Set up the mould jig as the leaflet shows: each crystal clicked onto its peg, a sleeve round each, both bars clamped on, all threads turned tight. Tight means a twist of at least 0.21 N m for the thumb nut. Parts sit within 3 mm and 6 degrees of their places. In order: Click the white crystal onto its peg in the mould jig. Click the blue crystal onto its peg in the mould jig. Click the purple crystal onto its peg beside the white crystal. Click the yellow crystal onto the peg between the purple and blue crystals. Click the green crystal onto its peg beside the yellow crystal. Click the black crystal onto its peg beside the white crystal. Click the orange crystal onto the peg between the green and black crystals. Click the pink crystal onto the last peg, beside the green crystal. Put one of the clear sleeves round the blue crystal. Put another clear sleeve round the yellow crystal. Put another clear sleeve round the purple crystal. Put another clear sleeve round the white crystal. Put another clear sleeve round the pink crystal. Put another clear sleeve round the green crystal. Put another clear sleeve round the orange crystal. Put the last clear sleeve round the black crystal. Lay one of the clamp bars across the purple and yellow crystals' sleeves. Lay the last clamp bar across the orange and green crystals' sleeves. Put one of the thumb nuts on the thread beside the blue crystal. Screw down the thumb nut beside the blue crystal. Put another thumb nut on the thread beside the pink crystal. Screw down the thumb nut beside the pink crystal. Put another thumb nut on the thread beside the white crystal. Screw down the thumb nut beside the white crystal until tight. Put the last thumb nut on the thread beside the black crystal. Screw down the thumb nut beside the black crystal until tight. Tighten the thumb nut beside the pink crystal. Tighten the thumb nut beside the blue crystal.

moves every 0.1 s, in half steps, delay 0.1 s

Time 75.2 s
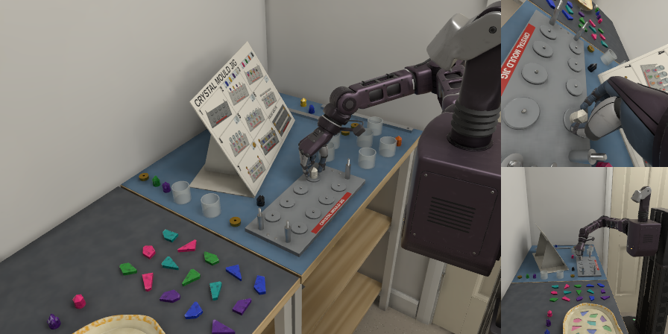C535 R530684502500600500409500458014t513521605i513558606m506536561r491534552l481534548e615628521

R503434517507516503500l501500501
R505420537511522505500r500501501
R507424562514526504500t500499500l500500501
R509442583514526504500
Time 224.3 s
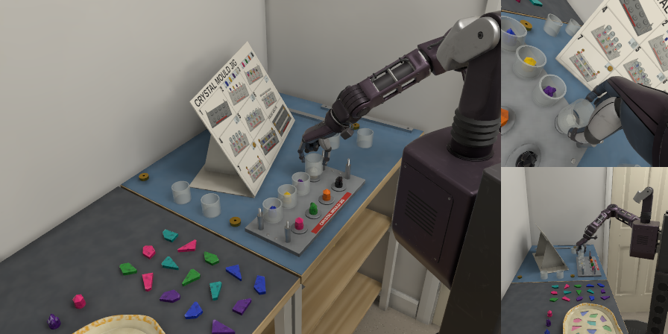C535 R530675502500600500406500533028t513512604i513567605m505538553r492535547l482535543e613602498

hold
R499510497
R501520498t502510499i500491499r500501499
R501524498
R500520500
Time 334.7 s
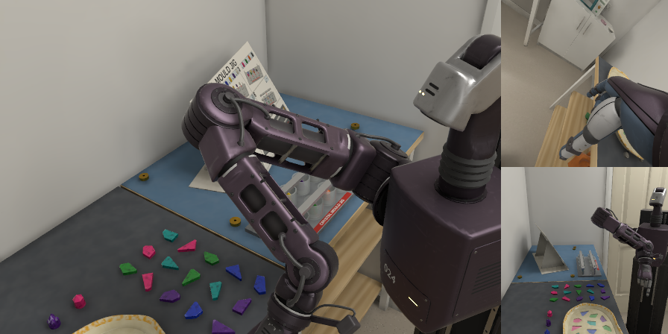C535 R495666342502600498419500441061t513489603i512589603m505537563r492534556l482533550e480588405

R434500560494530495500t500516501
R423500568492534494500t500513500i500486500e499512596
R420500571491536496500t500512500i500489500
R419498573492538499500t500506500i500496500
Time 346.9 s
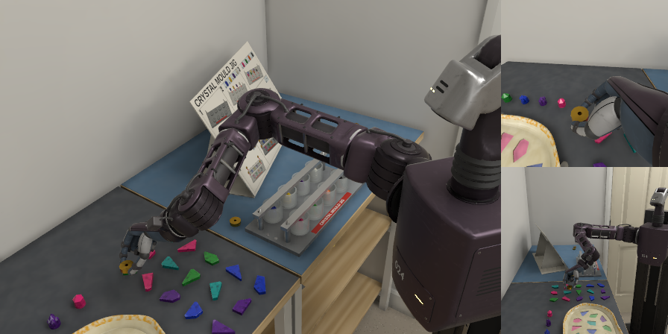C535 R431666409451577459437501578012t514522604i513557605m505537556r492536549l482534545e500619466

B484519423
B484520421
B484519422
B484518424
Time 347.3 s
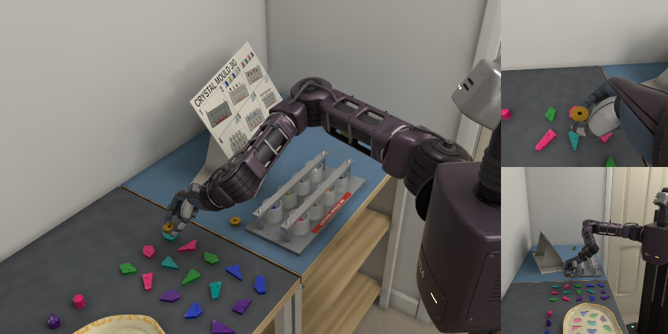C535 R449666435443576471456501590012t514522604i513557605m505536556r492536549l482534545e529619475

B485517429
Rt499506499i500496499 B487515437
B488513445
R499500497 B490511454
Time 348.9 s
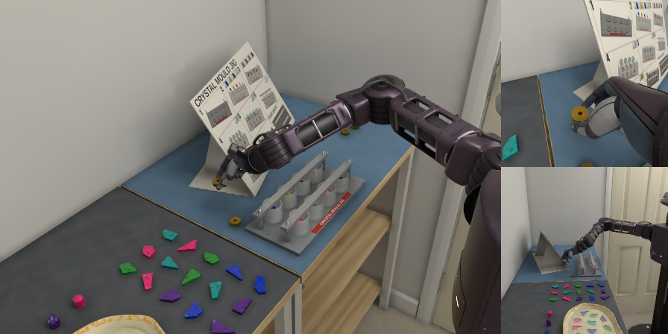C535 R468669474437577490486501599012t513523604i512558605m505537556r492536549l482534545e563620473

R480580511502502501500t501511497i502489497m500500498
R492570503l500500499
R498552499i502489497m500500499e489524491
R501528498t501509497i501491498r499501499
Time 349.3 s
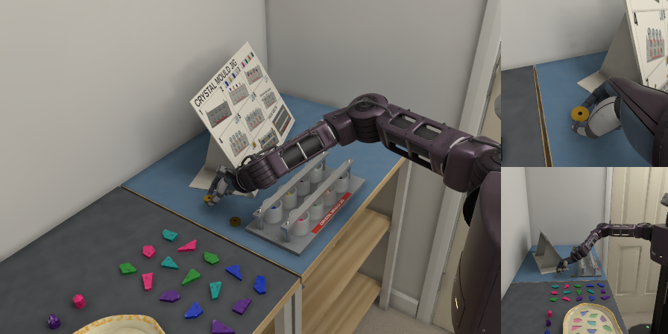C535 R462685477437577491486501599012t513523604i513557605m506537553r492536548l482535544e556629470

R501510498t501506499i501495499
R503502499t500504499i500496499m500500501r500500501l500500501
Rm500500502
Rr500499502
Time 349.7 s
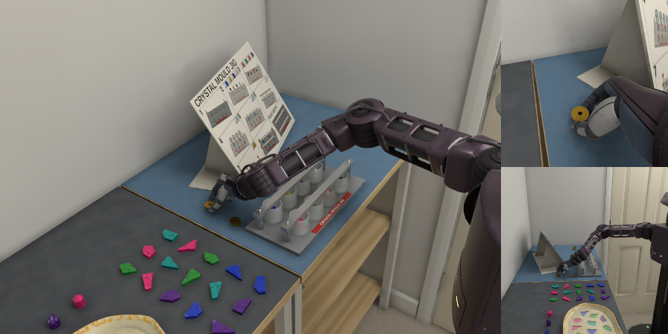C535 R462689477436577491486501599012t513523604i513558605m506537553r491536547l482535543e555631469

Rt501505499m500500502l501499501
hold
R502500496
R502504496
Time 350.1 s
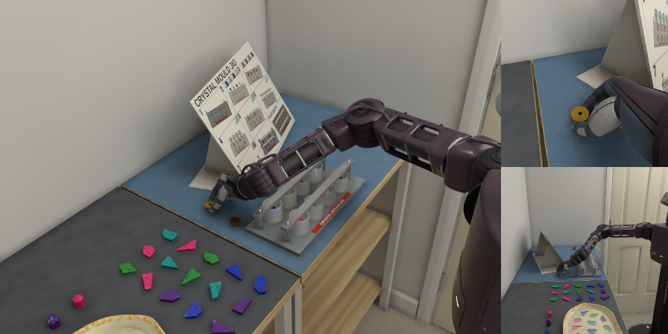C535 R462689477436577491487501599012t513523604i512558605m506537556r491535549l482534545e555631469

R501506498
R501506498
R501504498
R501498498t500506498i501494499
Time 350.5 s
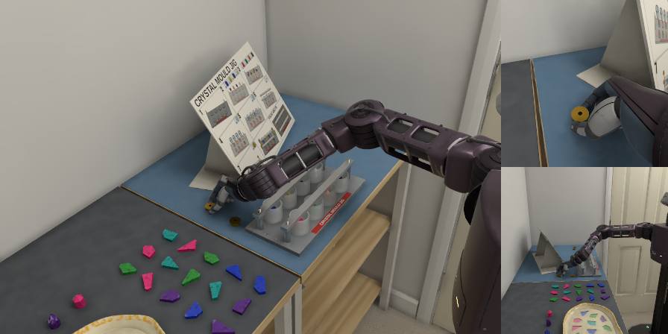C535 R462690477436576491487501599012t513523604i512558605m506537556r491535549l482534545e555631469

hold
hold
Rt500506499m500500499l500501500
hold
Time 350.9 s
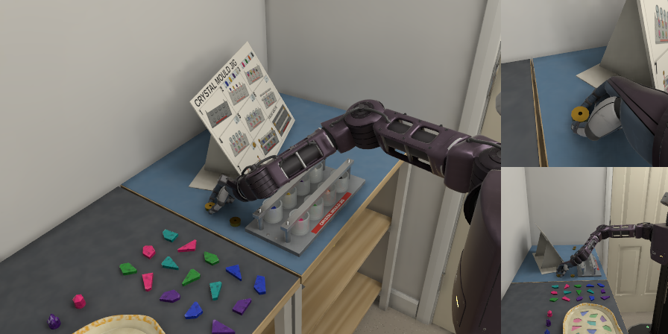C535 R462690477436577491487501599012t513523604i513557605m506537556r491535549l482534545e555631469

hold
Rt500504499i500496499
Rt500501500i500499500
Rt500498500i500502500m500500501
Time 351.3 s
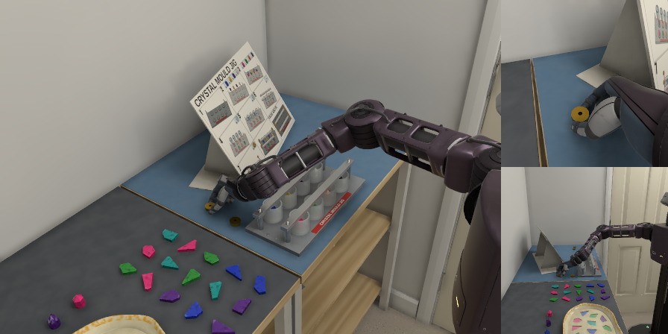C535 R462690477436577491487501599012t513523604i512557605m506537555r491535549l482535545e555631469

R502498496t500496500i500504500
Rt500495500i500505500
hold
hold
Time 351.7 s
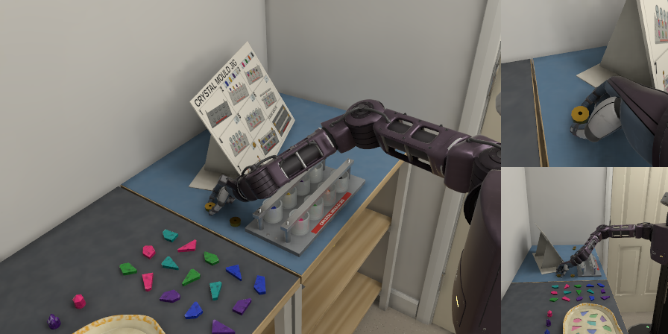C535 R462690477436577491487501599019t513518604i512562605m506537556r491535549l482535545e555631469

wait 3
R501488498
R501462498
R501434498t500499500m500500502r500500502l500500501
R502414496m500499504r500499504l500500502
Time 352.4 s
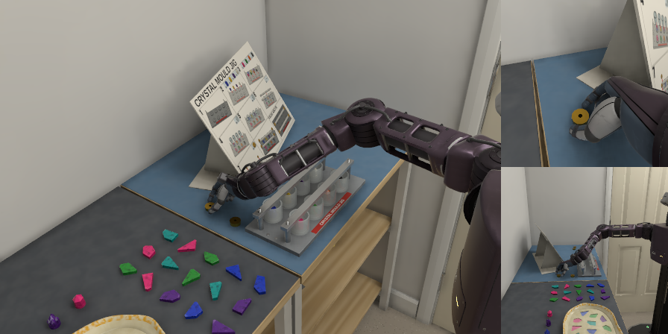C535 R462687477436577491487501599021t513517604i512563605m506537556r491535549l482535545e556630470

R501410498t500498500m500500505l500498504
R501422498m500500504r500499504e509454504
R502446496m500500503r500500502
R502470496r500500502l501500501
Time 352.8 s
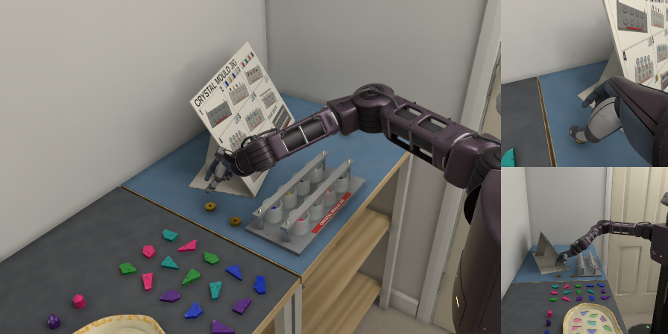C535 R462670477436577491487501599022t513516604i512563605m506537561r491534553l482533548e558622471

R501490498l501500501
hold
Rl500500501
Ri500501500
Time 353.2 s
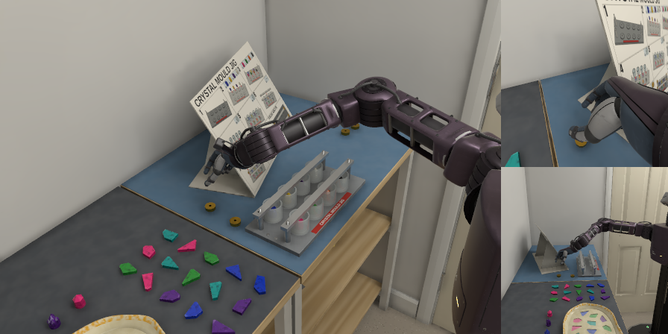C535 R462666477436577491486501599022t513515604i512563605m506537562r491534555l482533550e559619471

Rt500496501i501506501m499500506
Rt500488501i503514501m499507523
Rt500480500i505521500m499529539
Rt500479498i506519498m500550536
Rt500485498m501540521
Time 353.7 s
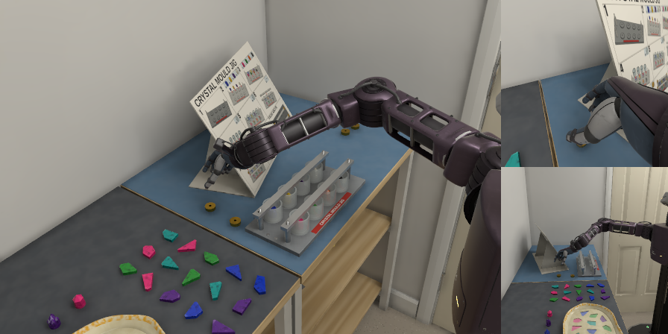C535 R462666477436577491487501599042t512505605i515577606m504542585r491534555l482533550e559619471

Rt500492498i503506498m500529504
Rm501512499
Ri501501500
Rm500503500
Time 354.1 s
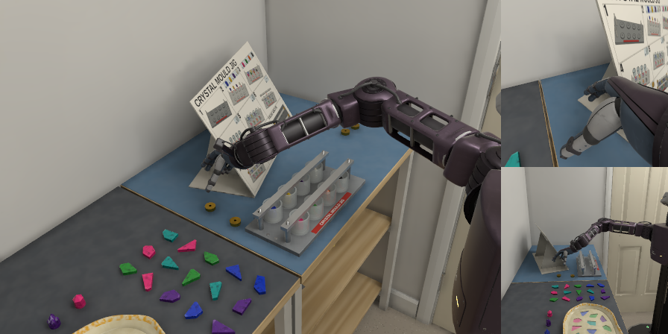C535 R462666477436577491487501599081t512490603i520589604m505587605r491534555l482533550e559619471

hold
hold
R501484498501490492500t500509501i500493501m500493500
R498470499504478482500t500517501i500484501m500488500
R498462499506474476500t500516501m500488500
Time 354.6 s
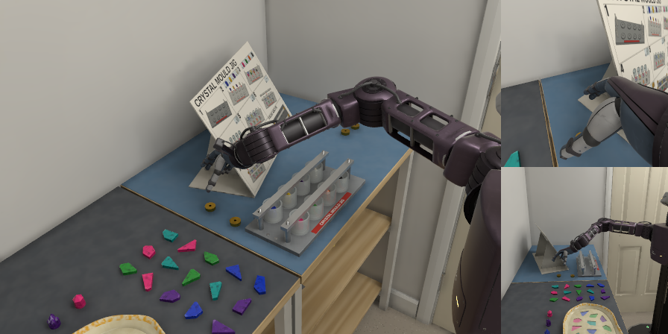C535 R462666477438578490484501599081t512491603i520588605m505588605r491534555l482533550e559619471

R498464499506472476500t500514500i500488500m500488500
R497464497506472476500t500512500i500488500m500488500
R497464497508472477500t500506500i500495500m500488500
R497464497510474478500t500505500i500495500m500495500
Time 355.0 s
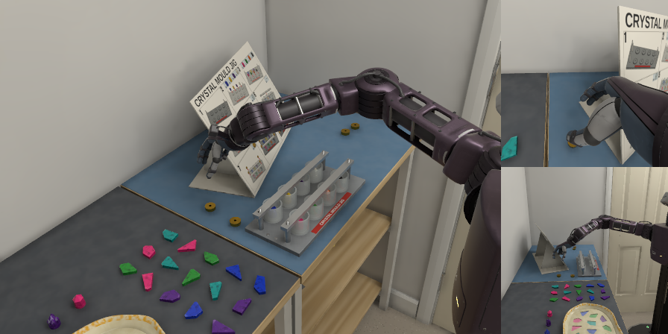C535 R462659477455588482465501594049t512510604i520570605m505573605r491534555l482533550e558613470

R497466497512474479500i500497500m500495500
R497478497514474480500i500497500m500499500
R497492497513472482500t501507499i499495499m500496499r500500498l500500498
R497510497514472480500t500501500i500499500m500499500r500499500l501500500
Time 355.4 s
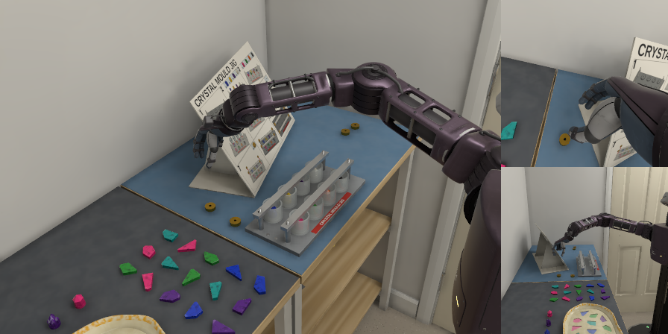C535 R462653477472595483448500586038t512514604i520564605m505565605r491534555l482533550e555609468

R497524497515474481500t500505500i500497500m500497500r500500499l500500499
R497530497517474481500t500497501i500502501m500500501r500500501l500500501
R498530495516474483500i500501500
R500530496516474485500e484508491
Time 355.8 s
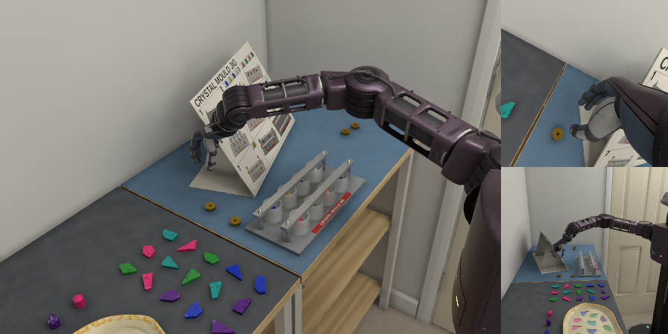C535 R462657477489599489433500574032t513518604i520562605m505563605r492534555l482533549e551611465

R500534496517476486500e489506491
R500552496513484491500e487520494
R500574496506492496500e490532498
R501574498
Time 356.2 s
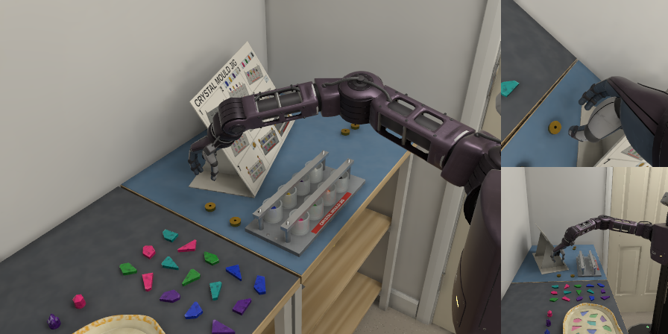C535 R462665477500600499422500562036t513515605i520563605m505564606r492534555l482533550e548613463

R503556499500498500500
R503530497
R502510496
hold
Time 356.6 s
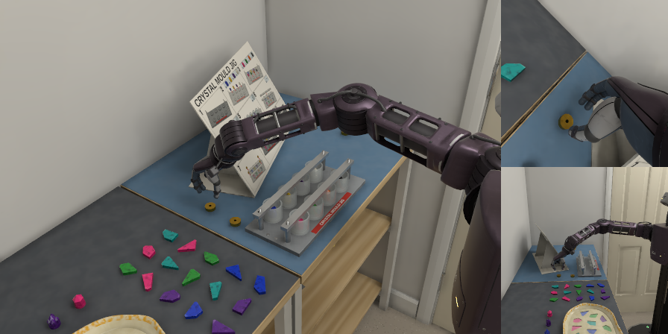C535 R462678477500600500420501560036t513515605i520563605m505564606r492534555l482533550e547619463

hold
R500512500
R500526500
R500540500
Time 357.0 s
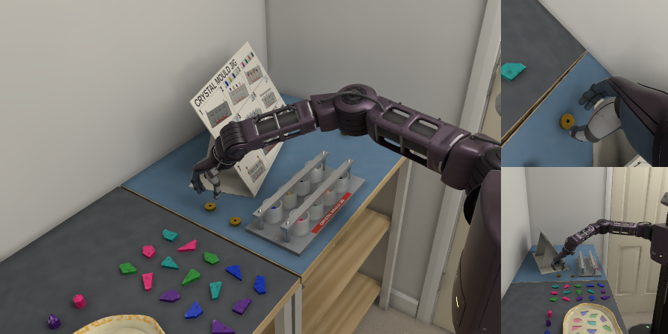C535 R462679477500600500420500561036t513515605i520563605m505564606r492534555l482533550e547620463

R501544498
R501540498
R503530499
R501514498
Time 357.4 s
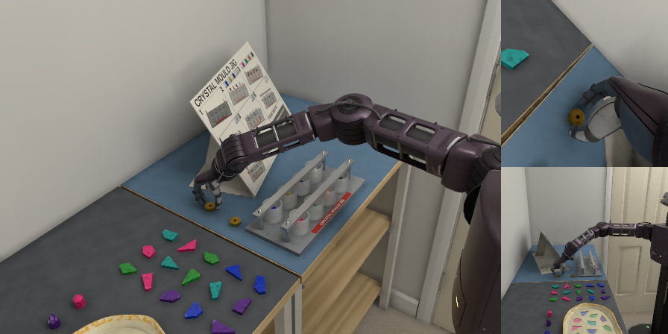C535 R461688477500600499420501561036t513515605i520563605m505564606r492534555l482533550e546625462

R502504496
hold
Rt500506500i500495500m500495500
hold
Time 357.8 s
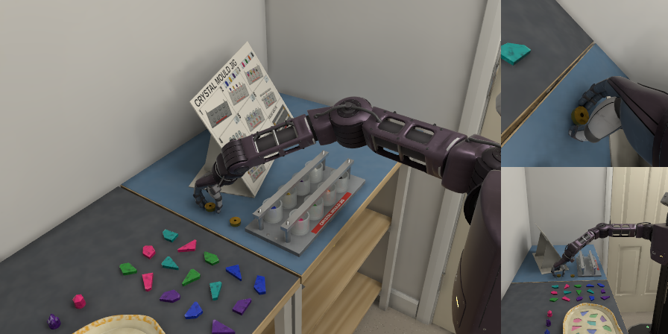C535 R462690477500600500420500561036t513515605i520563605m505564605r492534555l482533550e545626462

hold
Rt500505500i500495500m500495500
Rt500506500m500495500
Ri500495500m500495500
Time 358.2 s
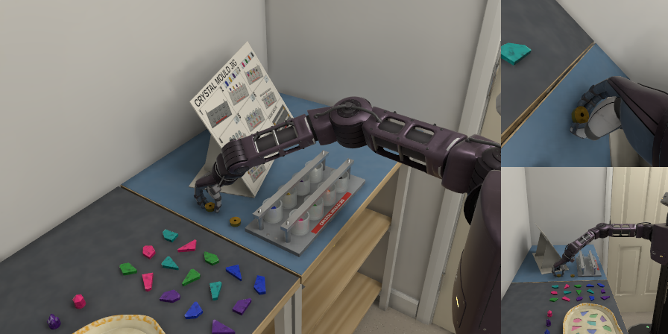C535 R462690477500600500420500561026t513520605i520558605m505558605r492534555l482533550e545626462

Rt500502499i500499500m500499500
Rt500507498i500498499m500498499
Rt501511497i499496499m500496498r500500498l501500498
Rt501514496i499495498m500494497
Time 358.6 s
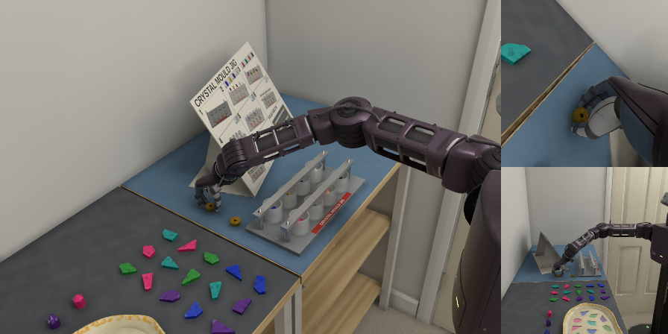C535 R462690477500600500420500561023t513521605i520556605m505556606r492534555l482533550e545626462

Rm500494498r500500497
Ri499494499l501500498
Rt500511497i499495499r500500498
Rt500508498i499496499m500495498r500500498l501500498
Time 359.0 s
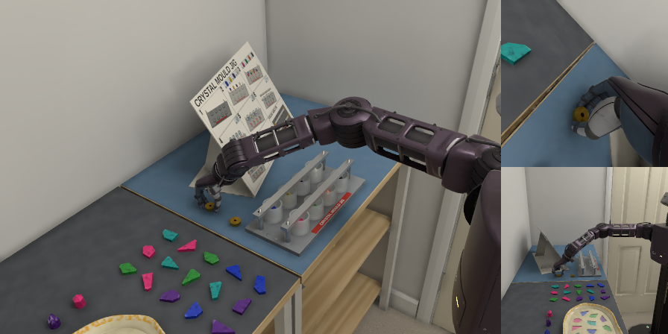C535 R462690477500600500420501561021t513523604i520556605m505556605r492534553l482533548e545626462

Rr500500498l500500498
R501494498t500509498r500500498
R502470496500492500500m500496499r500500498l500500498
R501440492500482500500
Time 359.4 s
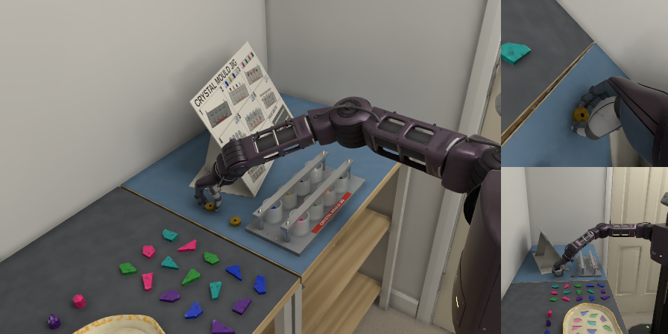C535 R462690477500600500420501561021t513522604i520555605m505556605r492534551l482533545e545626462

R504416477502474501500e519454515
R506408461500468500500e524450515
R511420437500466500500i500496499m500495498r500501499l500501499e525454513
R513440418500466500500t500511498i500495499m500494498
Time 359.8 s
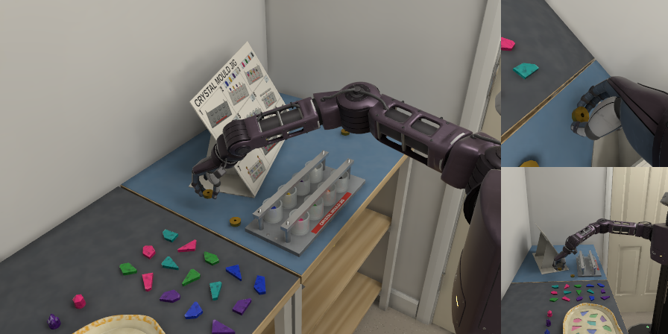C535 R462675473500600500411500546021t513522604i520556605m505556605r492533549l482533544e550618465

R514464401500466500500t500512497r500501499
R515484395498466499500r500501499l500501500
R516496391498466499500t500512497i499495499m500493498
R515498388498466499500l500501500e493490492
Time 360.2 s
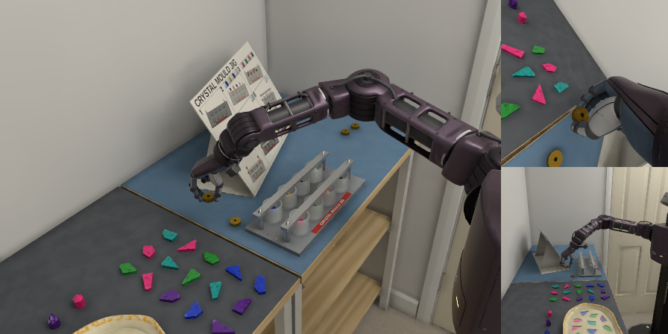C535 R465667455500600500403500524021t513523604i520555605m505556605r492535548l482534543e552612466

R517498389500466500500r499501499e486486487
R516498391500466500500
R516498391498466499500t501510498m500494498
R516500391498466499500t501511497m500493497
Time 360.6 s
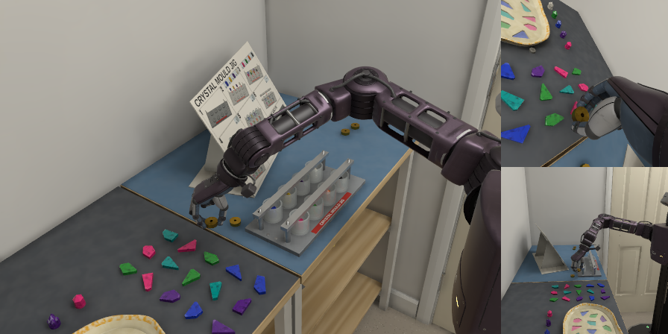C535 R468666433500600501400500499021t513523604i520555605m505556606r491536547l482535543e550610464

R516500391498466499500t501510498m500494498
R515498393500466500500t500509498i499497499m500495498e469494471
R516498391500466500500e467490466
R516498391500466500500e464496462
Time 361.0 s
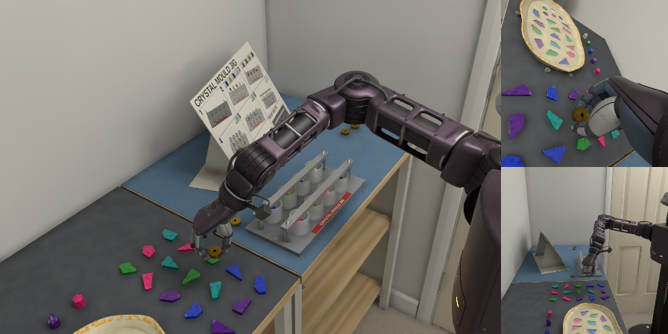C535 R471666410500600500403500475021t513522605i520555605m505556605r491536547l482535543e544610459

R516500391498466499500e463502459
R515500395498466499500e463500455
R516498397500468500500
R514498405500472500500
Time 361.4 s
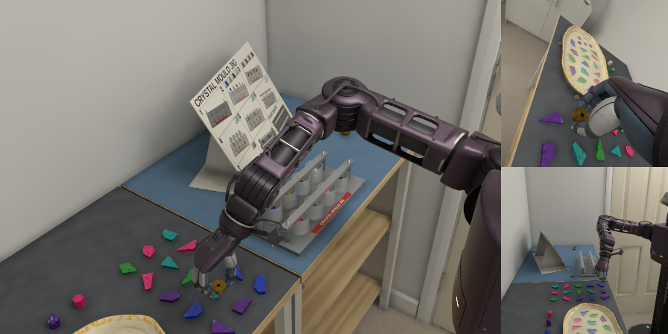C535 R474666388501600500412500452021t513522605i520556605m506556605r491536547l482535543e537609450

R513498422499476502500
R508500442499482502500
R505500469500490500500
hold
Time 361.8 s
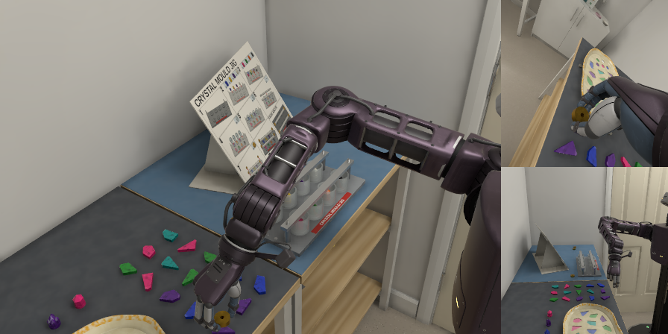C535 R476666372500600500422500437021t513522605i520556605m506556605r491536547l482535543e531610442

hold
hold
hold
B500499499
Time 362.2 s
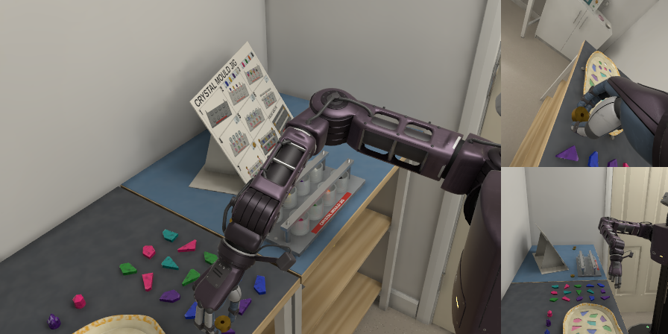C535 R477666371500600500423500436021t513522605i520556605m506556605r491536547l482535543e530610441

B502495491
B506488477
B510478461
B514470447
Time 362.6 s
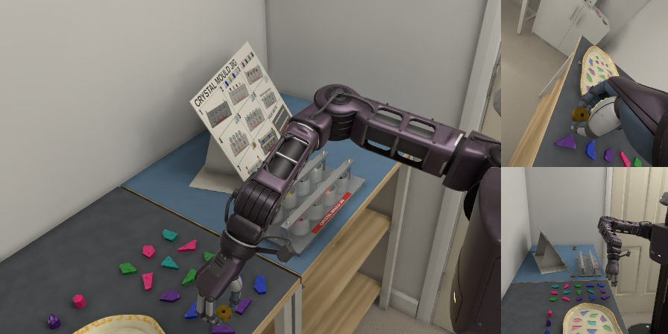C535 R477666379500600500420500440021t513522605i520556605m506556605r491536547l482535543e533610446

B516464437
B517462432
R503498497 B517461430
B516463434
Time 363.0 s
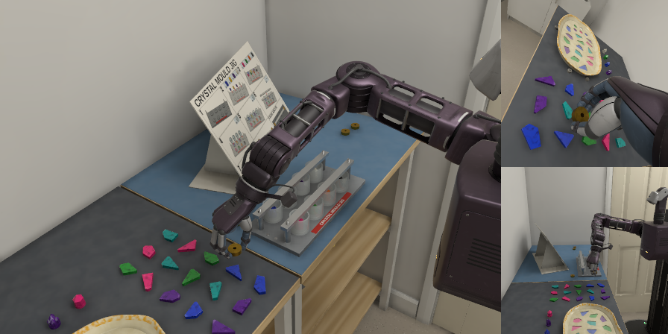C535 R482666420500600500410500456021t513522605i520556605m506556605r491536547l482535543e548610472

B514466441
B511474454
B508482468
B504492484
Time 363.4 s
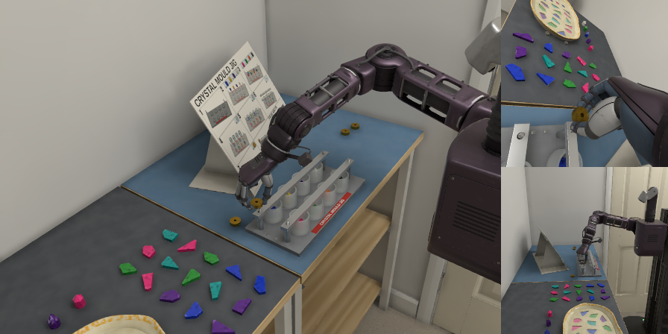C535 R493666452500600500404500470021t513522605i520556605m506556605r491536547l482535543e568610495

hold
hold
hold
hold
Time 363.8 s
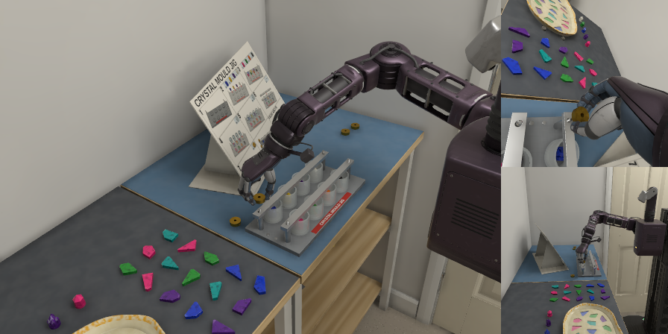C535 R493666454500600500404500472021t513522605i520556605m506556605r491536547l482535543e571610498

R502510501
R501520498
R502516496500498500500
hold
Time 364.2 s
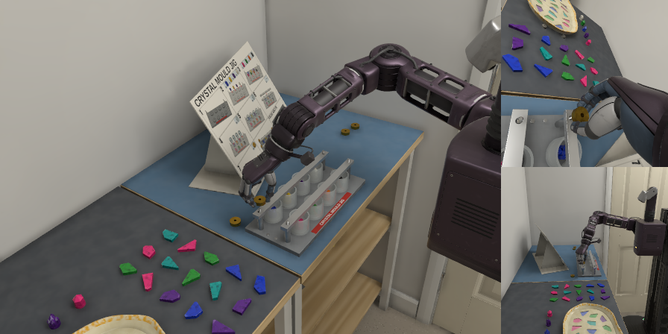C535 R494669454500600500404500472021t513522605i520556605m506556605r491536547l482535543e571611498

hold
hold
R499506497
R498512495
R498512495
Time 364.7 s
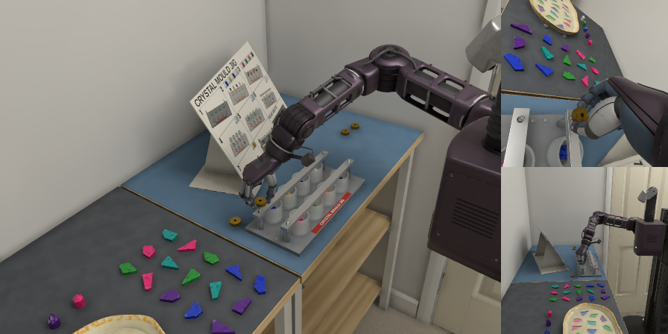C535 R494670454500600500404500471021t513522605i520556605m506556605r491536547l482535543e571612498

R499508497
R501504498
R501502498
hold
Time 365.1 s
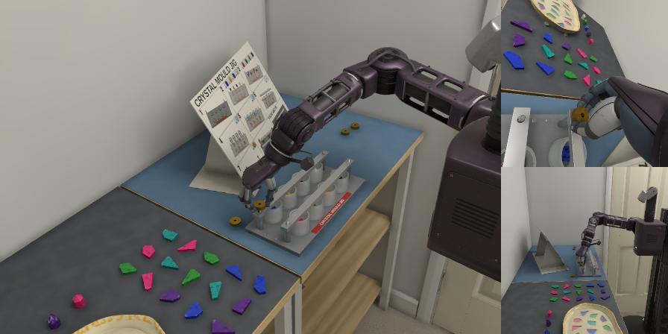C535 R494672454500600500404500471021t513522605i520556605m506556605r491536547l482535543e570614498

hold
hold
hold
R500500500
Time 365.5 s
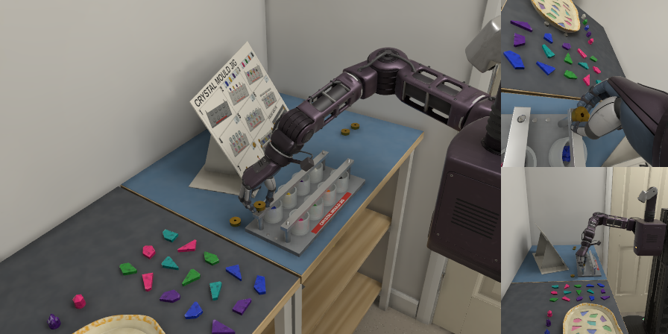C535 R493672454500600500404500471021t513522605i520556605m506556605r491536547l482535543e570614498

R497500501
R496500498
R498498495
R501498494
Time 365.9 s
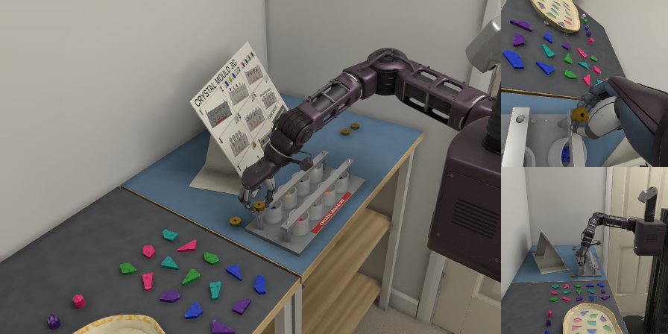C535 R493672454500600500404500471021t513522605i520556605m506556605r491536547l482535543e570614498

R503498493
R505500494
R506498496
R506498501
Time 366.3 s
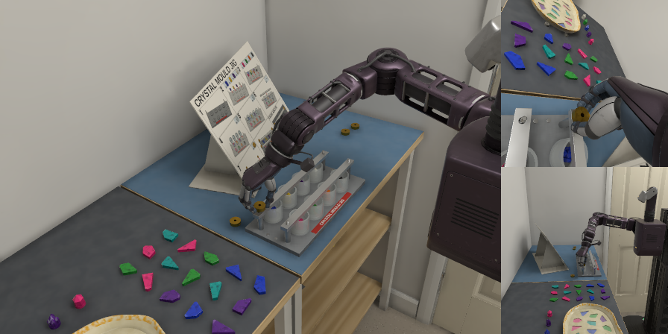C535 R494672454500600500404500471021t512522605i520556605m506556605r491536547l482535543e570614498

R505498502i500496499m499493498
R503500503t501510498i500495499m499492497
R498500504t501510497i500493498m499491496
R497500503
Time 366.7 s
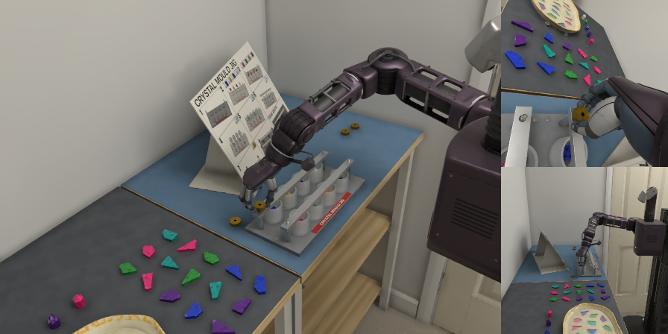C535 R494672454500600500404500471021t513524605i520556605m505557606r491536547l482535543e571614498

R496498500m500492497
R499498497t500511497i499495499
R502498496
hold
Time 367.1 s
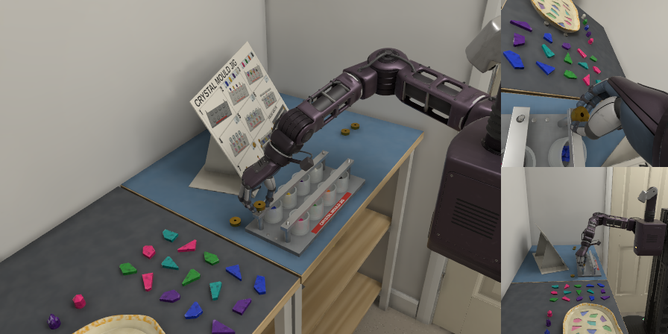C535 R493672454500600500404500471021t514522605i521555605m505556605r491536547l482535543e570614498

R502500496t499510497i499496499m500494498
Rt499508498i499497499m500495498
hold
hold
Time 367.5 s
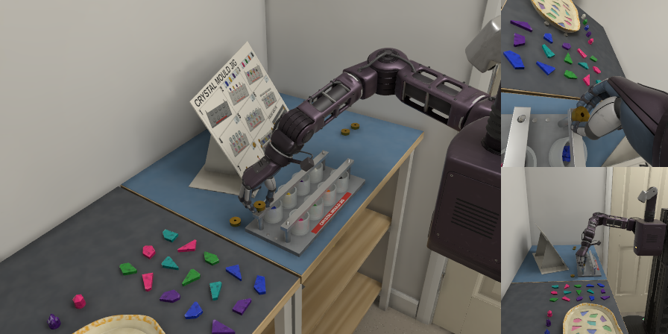C535 R494672454500600500404500471021t513522604i520556605m505556605r491536547l482535543e570614498

hold
hold
hold
R502500496
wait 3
